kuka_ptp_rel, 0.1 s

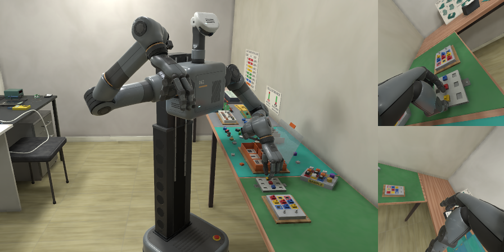R joints -30 76 76 127 98 -98 20, 353 -459 434, 0 0 -100, 100 0 0, 96, tips 17 -13 122, 29 106 123, 6 107 125, -18 107 121. L joints 23 40 -60 122 11 -69 51, 466 17 37, 2 -2 -100, -90 43 -3, 9, tips 17 -29 124, 25 -64 125, 6 -44 74, -13 -40 66. Torso joints 681. Base. Camera 918 -1036 644, -62 71 -34, 74 67 2

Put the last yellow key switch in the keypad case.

L: PTP_REL {A1 -0.21, A2 0.07, A3 -0.07, A4 -0.13, A5 -0.20, A6 0.31, A7 0.01}
L: GRIP(8.9)
